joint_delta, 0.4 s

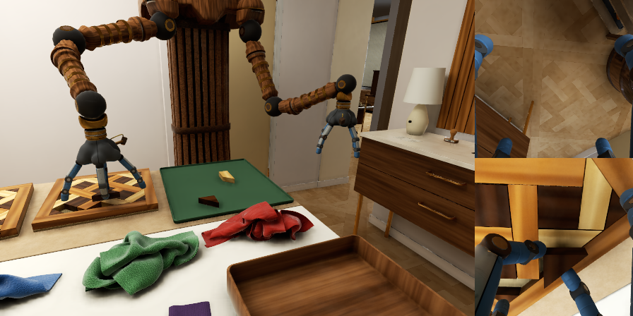R joints 69 80 -116 80 84 -63 16, 638 -581 73, -1 1 -100, 100 -3 -1, 36, tips 0 -28 178, 116 0 177, 0 28 178, -116 0 176. L joints 10 25 6 91 -3 -115 74, 680 392 117, 0 0 -100, 0 -100 0, 195, tips 0 110 179, 110 0 179, 0 -110 179, -110 0 179. Torso joints 464. Base. Camera 1557 -540 466, -85 41 -32, 43 90 1

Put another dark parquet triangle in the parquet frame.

R492490502455508507483485t500511495i500500500m500485493r500500500 B500500500
